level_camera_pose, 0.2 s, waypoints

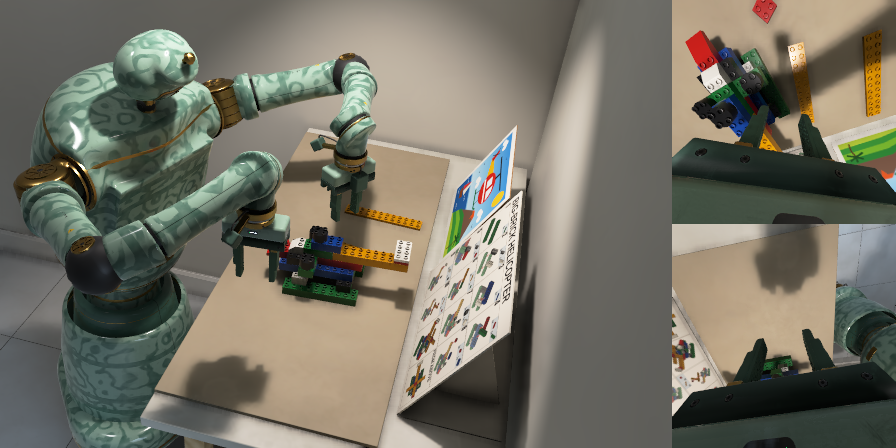R -82 882 1014, 1 100 -1, -98 1 18, 50. L 86 932 1285, 0 100 0, 78 0 63, 43. Base. Camera 1084, 4 60 80, 100 -7 0
R479721503501600499402501518050 L522733571500600500578500563043 B500500500

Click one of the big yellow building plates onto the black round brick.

L526743578500600500553500585043
